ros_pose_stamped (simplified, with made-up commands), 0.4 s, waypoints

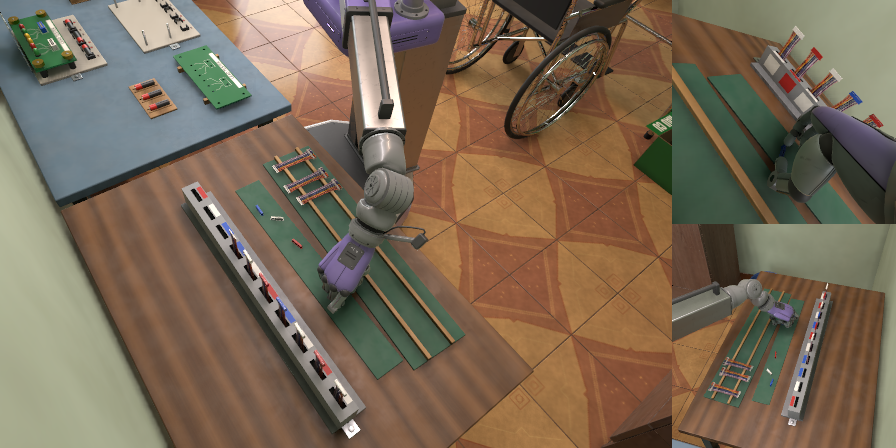R 419 763 807, 4 2 -100, 88 47 4, 4, tips 18 30 104, 18 65 105, 7 33 76, -8 29 69, -17 31 61. Base. Camera 651 1084 1593, -30 -50 -81, -90 43 7
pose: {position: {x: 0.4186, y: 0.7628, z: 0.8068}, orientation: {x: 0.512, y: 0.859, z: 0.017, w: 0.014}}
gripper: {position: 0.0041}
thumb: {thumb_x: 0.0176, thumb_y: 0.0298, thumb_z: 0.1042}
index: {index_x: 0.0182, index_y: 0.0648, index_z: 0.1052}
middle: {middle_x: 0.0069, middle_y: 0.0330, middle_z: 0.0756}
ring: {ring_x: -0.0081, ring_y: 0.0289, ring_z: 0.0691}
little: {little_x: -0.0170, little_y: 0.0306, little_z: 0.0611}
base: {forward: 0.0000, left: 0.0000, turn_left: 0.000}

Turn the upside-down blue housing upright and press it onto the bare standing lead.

pose: {position: {x: 0.4205, y: 0.7609, z: 0.8261}, orientation: {x: 0.481, y: 0.875, z: -0.009, w: 0.060}}
gripper: {position: 0.0000}
thumb: {thumb_x: 0.0176, thumb_y: 0.0368, thumb_z: 0.1012}
index: {index_x: 0.0192, index_y: 0.0568, index_z: 0.1012}
middle: {middle_x: 0.0069, middle_y: 0.0328, middle_z: 0.0705}
ring: {ring_x: -0.0080, ring_y: 0.0288, ring_z: 0.0631}
little: {little_x: -0.0160, little_y: 0.0306, little_z: 0.0581}
base: {forward: 0.0000, left: 0.0002, turn_left: 0.000}
